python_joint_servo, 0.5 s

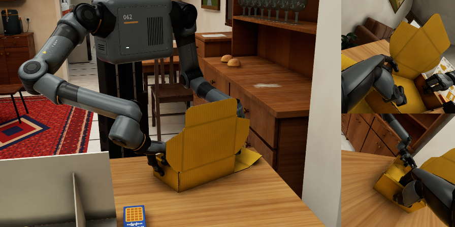R joints 24 54 -48 98 102 -51 -73, 466 -142 44, 2 20 -98, -2 98 20, 4, tips 17 37 123, 24 57 124, 6 58 123, -14 42 56. L joints -11 13 -10 96 90 -44 -1, 473 69 63, 0 -97 -22, -100 -2 7, 26, tips 18 -16 107, 27 -75 109, 6 -43 74, -13 -41 66. Torso joints 763. Base. Camera 1413 -721 589, -80 52 -30, 55 84 -3
right.servo_j([0.422, 0.950, -0.832, 1.711, 1.783, -0.895, -1.273])
right.gripper.move(0.004)
right.move_thumb(0.017, 0.037, 0.123)
right.move_index(0.024, 0.057, 0.124)
right.move_middle(0.006, 0.058, 0.123)
right.move_ring(-0.014, 0.042, 0.056)
left.servo_j([-0.189, 0.233, -0.167, 1.678, 1.570, -0.771, -0.015])
left.gripper.move(0.026)
left.move_thumb(0.018, -0.016, 0.107)
left.move_index(0.027, -0.075, 0.109)
left.move_middle(0.006, -0.043, 0.074)
left.move_ring(-0.013, -0.041, 0.066)
torso.move(0.763)
base.move(0.000, 0.000, 0.000)

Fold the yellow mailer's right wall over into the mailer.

right.servo_j([0.548, 0.948, -1.015, 1.799, 1.424, -0.924, -0.883])
right.gripper.move(0.000)
right.move_thumb(0.022, 0.069, 0.107)
right.move_index(0.023, 0.041, 0.117)
right.move_middle(0.006, 0.044, 0.117)
right.move_ring(-0.014, 0.043, 0.057)
left.servo_j([-0.185, 0.304, -0.157, 1.781, 1.562, -0.833, -0.075])
left.gripper.move(0.030)
left.move_thumb(0.017, -0.014, 0.108)
left.move_index(0.027, -0.078, 0.109)
left.move_middle(0.006, -0.044, 0.075)
left.move_ring(-0.013, -0.041, 0.067)
